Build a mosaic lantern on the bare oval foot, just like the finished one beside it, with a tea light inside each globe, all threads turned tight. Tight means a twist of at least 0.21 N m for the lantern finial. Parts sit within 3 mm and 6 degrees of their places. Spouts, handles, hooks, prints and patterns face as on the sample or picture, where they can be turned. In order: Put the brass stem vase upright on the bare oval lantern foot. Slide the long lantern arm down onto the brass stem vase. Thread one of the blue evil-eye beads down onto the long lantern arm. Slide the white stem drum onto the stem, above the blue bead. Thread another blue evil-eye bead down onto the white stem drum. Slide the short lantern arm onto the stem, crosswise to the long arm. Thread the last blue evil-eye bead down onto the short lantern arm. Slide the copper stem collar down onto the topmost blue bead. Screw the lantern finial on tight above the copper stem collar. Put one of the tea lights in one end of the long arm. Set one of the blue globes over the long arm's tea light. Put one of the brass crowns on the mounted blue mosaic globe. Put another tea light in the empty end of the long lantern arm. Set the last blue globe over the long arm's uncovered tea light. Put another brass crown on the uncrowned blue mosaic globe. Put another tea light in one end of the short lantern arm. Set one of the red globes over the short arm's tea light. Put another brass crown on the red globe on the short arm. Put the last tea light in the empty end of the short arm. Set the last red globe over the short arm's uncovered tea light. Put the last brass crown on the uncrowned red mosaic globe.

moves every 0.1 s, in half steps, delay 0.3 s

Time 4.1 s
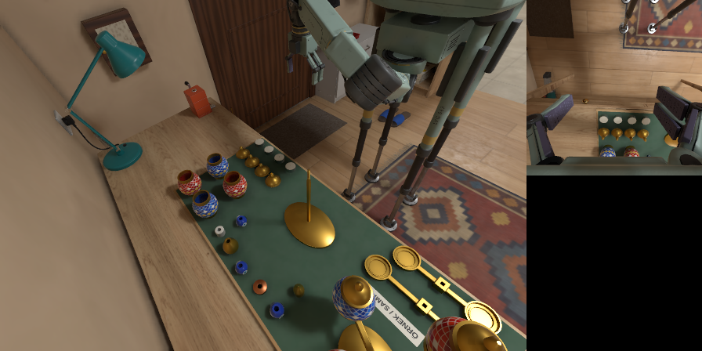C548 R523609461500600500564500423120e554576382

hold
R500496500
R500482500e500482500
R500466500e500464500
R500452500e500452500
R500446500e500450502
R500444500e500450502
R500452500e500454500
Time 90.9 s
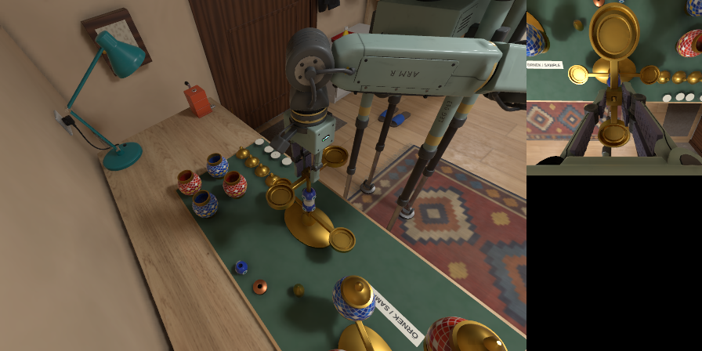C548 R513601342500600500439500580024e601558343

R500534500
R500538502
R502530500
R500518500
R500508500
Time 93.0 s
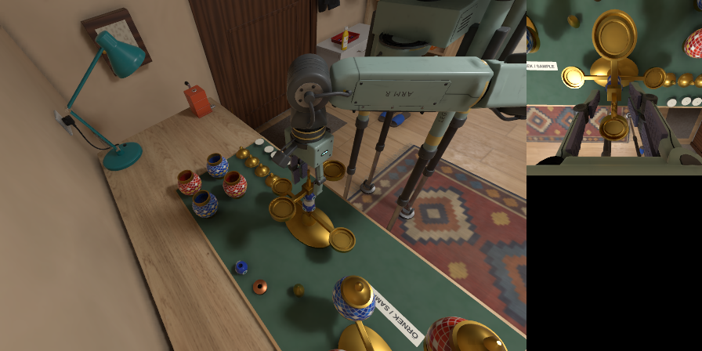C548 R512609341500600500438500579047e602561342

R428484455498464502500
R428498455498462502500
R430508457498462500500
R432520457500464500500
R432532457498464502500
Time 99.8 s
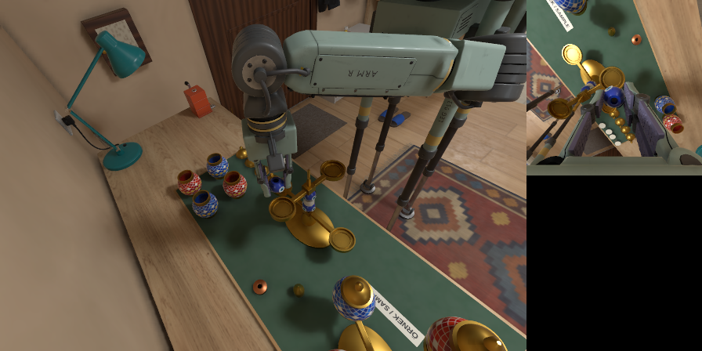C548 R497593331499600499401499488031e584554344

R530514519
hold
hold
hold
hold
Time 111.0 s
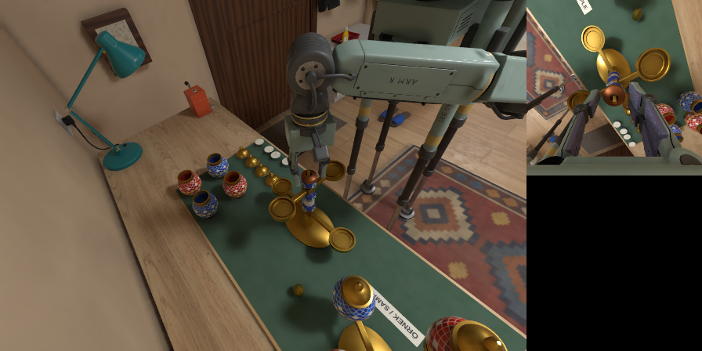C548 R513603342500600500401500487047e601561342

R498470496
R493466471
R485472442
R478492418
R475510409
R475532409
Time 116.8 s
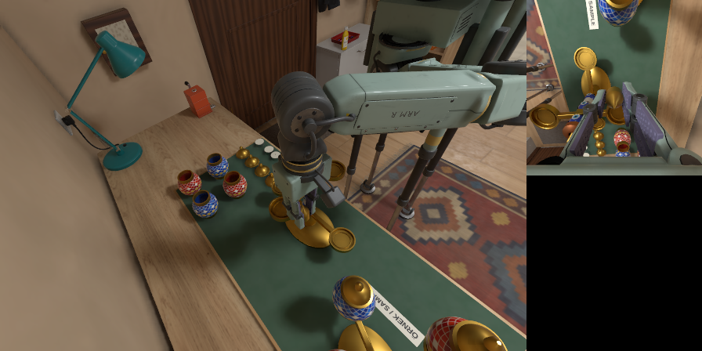C548 R507603320499600499418499443026e593563340

R519478572502474500500
R512504547502480500500
R504518520
R501514506502496498500
hold
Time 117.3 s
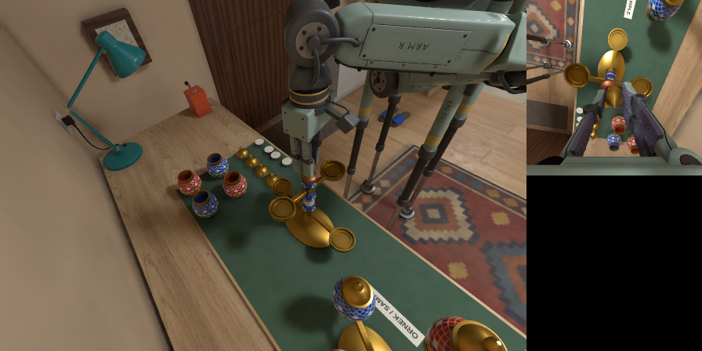C548 R512591339500600499435499424026e600552346

hold
hold
R500506498
R502514500
R502516500
R500516500
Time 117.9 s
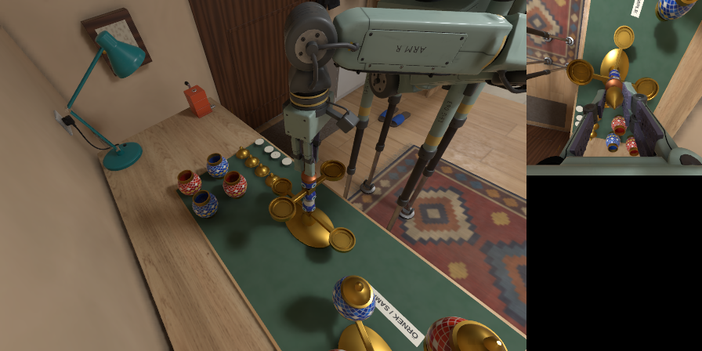C548 R513593342500600500439500421026e601552346

R500514500
R500512500
R500506500
hold
R502502500
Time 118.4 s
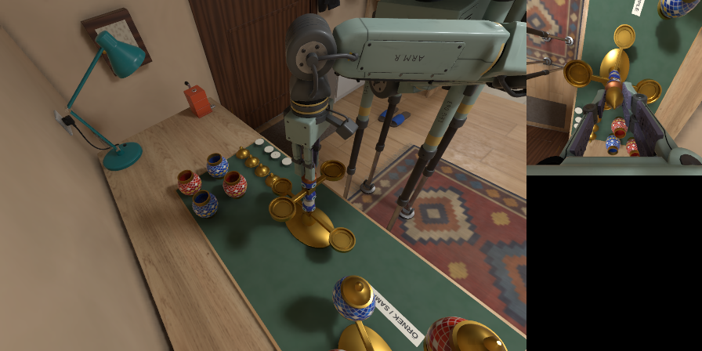C548 R513597342500600500439500421026e602553346

hold
R502502500500504500500
R502502500500522500500
R502502500500546500500
R502502500500574500500
R502502500500596500500
R502502500500606500500e488550475
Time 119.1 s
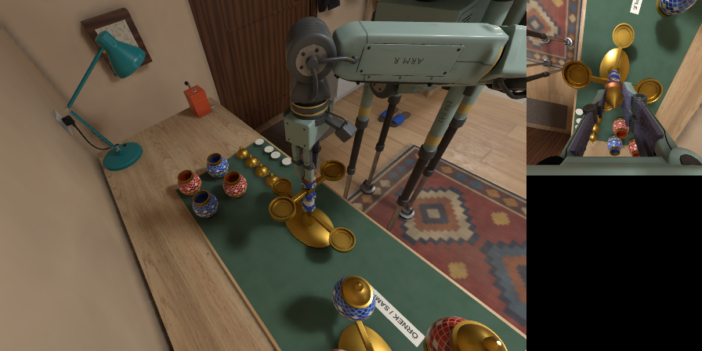C548 R513598342500600500434500425026e602554345

R502502500500610500500
R502502500500610500500e495522489
R502502500500612500500e498510496
R502502500500610498500e502500500
R502502500500610498500e498504498
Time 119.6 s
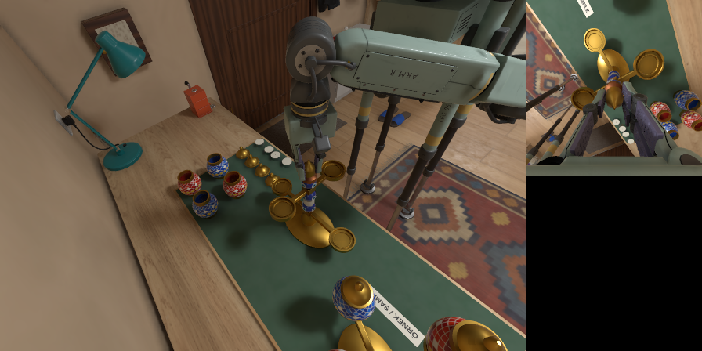C548 R513598342500600499400500496026e600564340

R504502500500612498500e504494502
R504502500500612498500e500506498
R504502500500610500500e502496502
R504502500500610500500e500506498
R504502500500610500500e502494502
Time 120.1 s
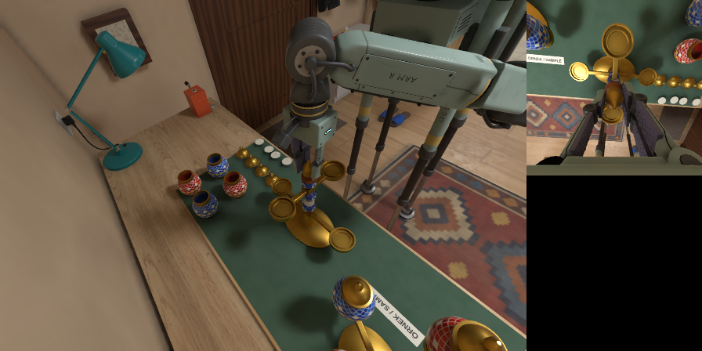C548 R513598342499600500441500581026e599565340

R504502498498610498500e498502500
R504502498498612498500e502494502
R502502498500610498500e498504498
R504502498500610500500e504496502
R504502498500610500500e500502500
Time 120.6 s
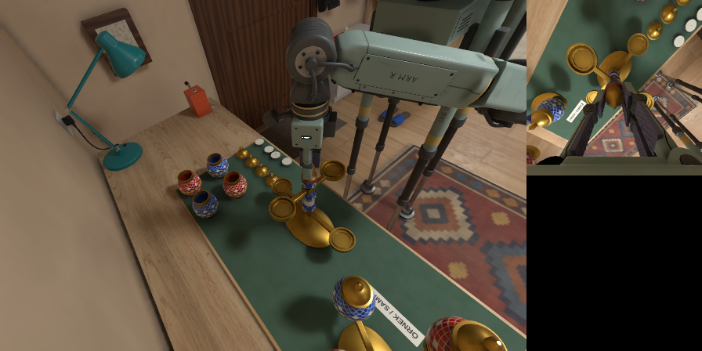C548 R513598342499600501525500597026e599565340

R504502498498610500500e504496502
R504502498498610500500e500504498
R504502498500610500500e504496502
R502502498500608500500e500504498
R502502498500612500500e504496502
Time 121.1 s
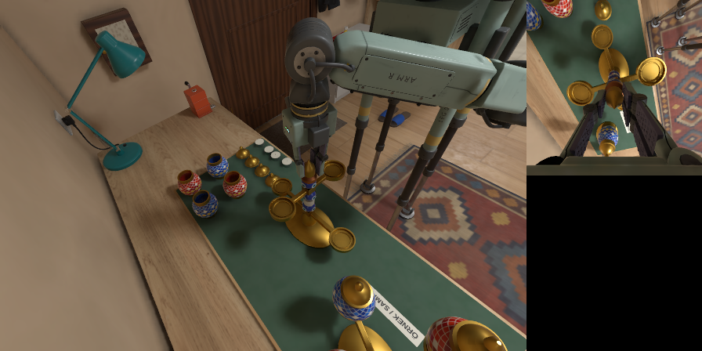C548 R513598342500600500597500524026e599565340

R502502498500610500500
R502502498500608500500e499516494
R502502498500602500500e502500500
R502502498500566500500
R502502498500526500500
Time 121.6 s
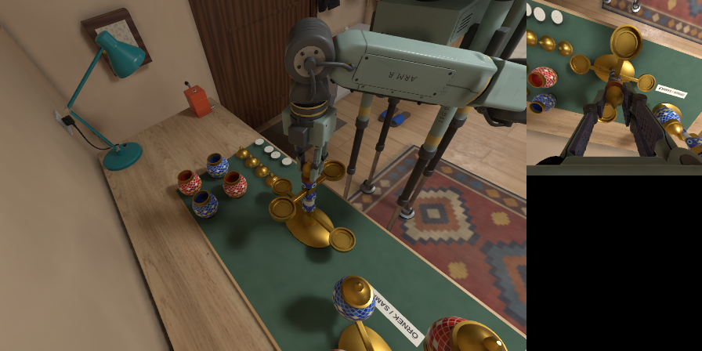C548 R513598342500600500574500433026e599565340

hold
hold
R500500500
hold
hold
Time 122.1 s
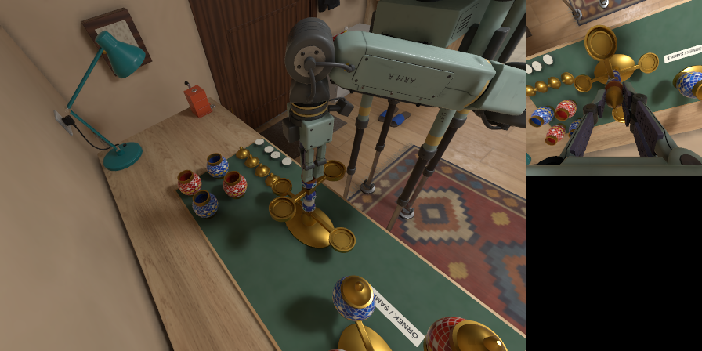C548 R513598342500600500533500406026e599566339

hold
R500500500500500500510
R500500500500500500509
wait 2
R500500500500498500500
R502502500500482500500
R502502498500460500500
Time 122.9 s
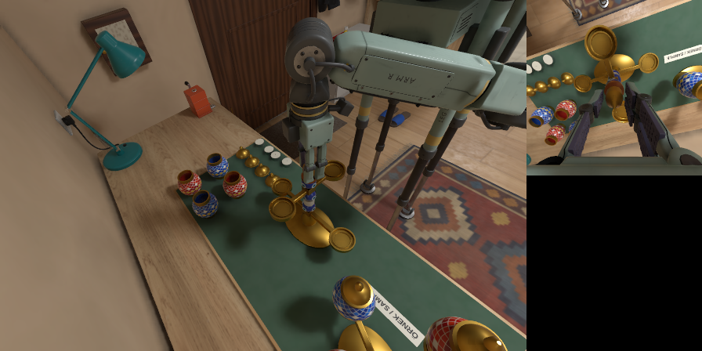C548 R513598342500600500533500406035e599565339

R502502498500432500500
R500500498500408500500
R500500500500394500500e512454523
R500500500500390500500e508462519
R500500500500388500500e505484509
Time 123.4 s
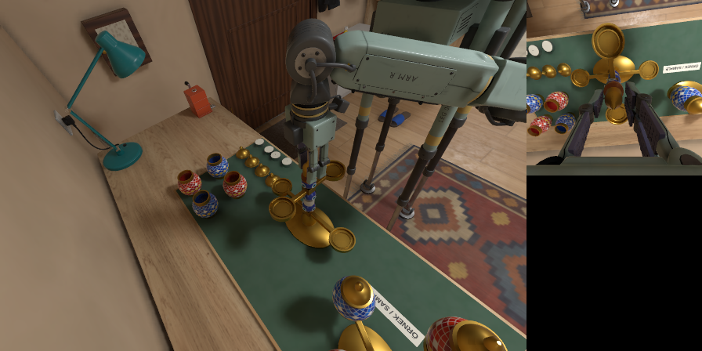C548 R513598342500600500557500418035e600563341

R500500500500392500500e500504498
R500500500500392500500e502498502
R500498500500390500500e500500500
R500498500500388500500e502496502
R500500500500388500500e500504498
